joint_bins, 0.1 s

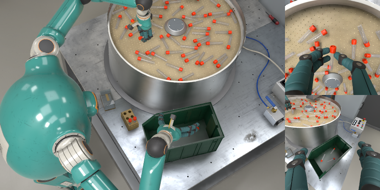R joints 36 69 12 134 -99 74 -84, 459 -227 1105, 65 50 -57, 68 -71 15, 126, tips 0 -75 146, 12 74 147, -12 74 147. L joints 92 69 -54 96 94 -103 -31, 508 264 1039, 4 2 -100, -18 98 1, 8, tips 0 12 145, 12 -14 147, -12 -12 146. Torso joints 455. Base. Camera 13 -798 2522, 22 45 -87, 93 -37 4

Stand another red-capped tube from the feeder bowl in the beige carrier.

128 128 128 128 128 128 128 255 128 128 128 128 128 128 128 128 128 128 127 131 127 133 129 133 0 128 128 128 128 128 128 128 128 128 128 128 128 128
